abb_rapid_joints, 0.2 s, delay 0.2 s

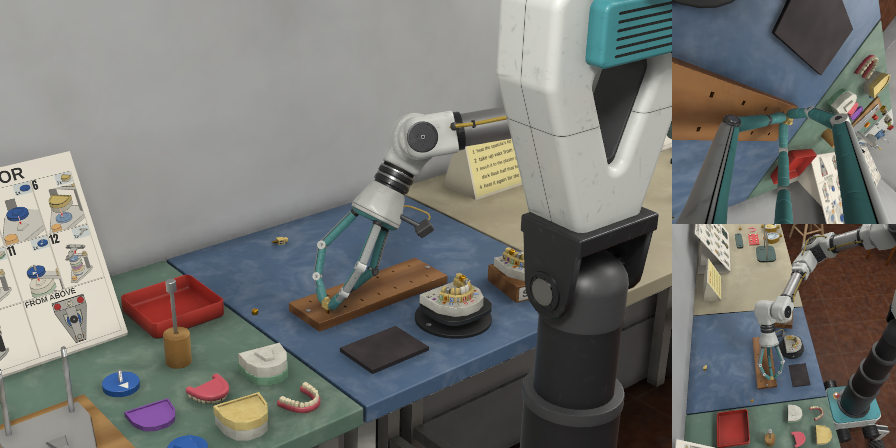R joints 46 38 -76 101 75 -53 -40, 499 12 35, -2 58 -82, -4 81 58, 6, tips 0 -3 198, 11 6 199, -12 6 199. Torso joints 513. Base. Camera -753 878 869, 74 -52 -42, -58 -82 -1
MoveAbsJ [46.0,37.9,-75.9,100.9,75.4,-53.3,-40.2], vmax, fine, tool0;
g_MoveTo 6.2;
Set_thumb [0.0,-2.8,198.2];
Set_index [11.1,5.8,198.9];
Set_middle [-11.9,5.7,199.0];
Set_torso [512.7];
Set_base [0.0,0.0,0.0];

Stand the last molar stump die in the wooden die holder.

MoveAbsJ [45.8,37.8,-76.0,100.7,75.3,-53.1,-40.4], vmax, fine, tool0;
g_MoveTo 0.0;
Set_thumb [0.0,-1.1,197.7];
Set_index [-2.0,3.0,193.8];
Set_middle [1.9,2.4,194.1];
Set_base [0.0,-0.2,0.0];
